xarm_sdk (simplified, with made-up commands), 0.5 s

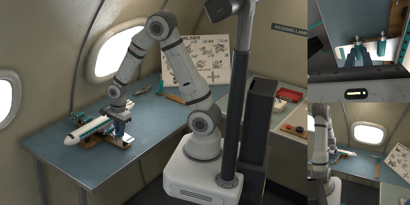R 453 -19 81, 0 0 -100, 95 -30 0, 18. Base. Camera -248 1312 1080, 32 -81 -49, -93 -37 0
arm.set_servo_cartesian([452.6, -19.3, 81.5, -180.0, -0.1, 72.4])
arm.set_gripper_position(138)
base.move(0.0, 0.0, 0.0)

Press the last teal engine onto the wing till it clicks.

arm.set_servo_cartesian([452.4, -19.3, 68.1, -180.1, 0.0, 72.3])
arm.set_gripper_position(76)
base.move(-0.1, 0.0, 0.0)
